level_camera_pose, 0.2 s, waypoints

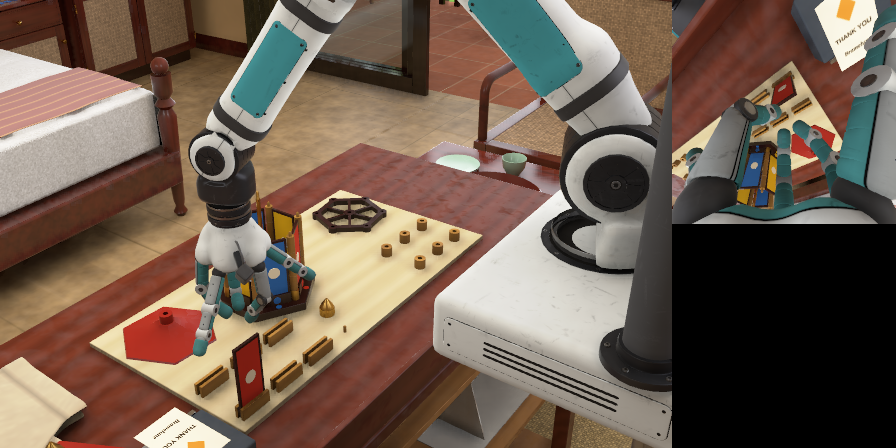R -165 677 976, 0 100 0, -78 0 62, 22, tips 0 -19 147, 113 -37 129, 12 16 146, -11 15 147, -113 -37 129. Base. Camera 875, -2 49 87, 100 4 0
R459669494500600500422500562022t500500500i500500500m500500500r500500500l500500500 B500500500

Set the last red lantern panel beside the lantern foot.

R459671494500600500422500562022
